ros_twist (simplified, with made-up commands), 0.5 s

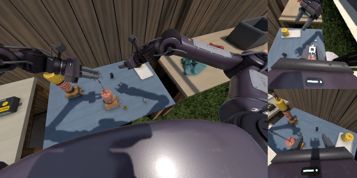R 533 -33 361, 52 55 -65, 72 -69 0, 68. L 442 121 394, 8 -78 -62, -99 -10 0, 23. Base. Camera 122 -13 741, 50 -10 -86, -19 -98 0

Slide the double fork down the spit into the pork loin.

right_twist: {linear: {x: 0.000, y: 0.001, z: 0.000}, angular: {x: 0.00, y: 0.00, z: 0.00}}
right_gripper: {position: 0.068}
left_twist: {linear: {x: 0.000, y: -0.001, z: -0.066}, angular: {x: 0.00, y: 0.00, z: 0.00}}
left_gripper: {position: 0.000}
cmd_vel: {linear: {x: 0.000, y: 0.000}, angular: {z: 0.000}}
